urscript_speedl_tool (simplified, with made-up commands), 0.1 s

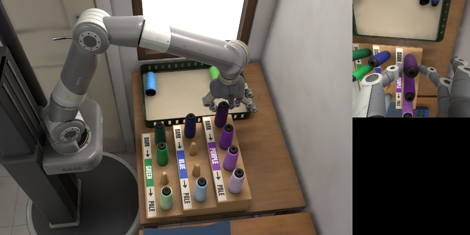R 176 1023 766, 3 99 11, 99 -5 13, 37, tips 0 -32 176, 30 104 172, 0 28 178, -30 104 172. Base. Camera 1243, 1 82 57, 100 -1 0

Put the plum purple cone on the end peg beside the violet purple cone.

speedl(in_tool([0.182, -0.110, -0.078, 0.10, 0.13, 0.06]), a=5)
rq_move(183)
set_thumb([0.000, -0.021, 0.001])
set_index([0.000, 0.000, 0.000])
set_middle([0.000, 0.016, 0.001])
set_ring([0.000, 0.000, 0.000])
set_base([0.000, 0.000, 0.00])
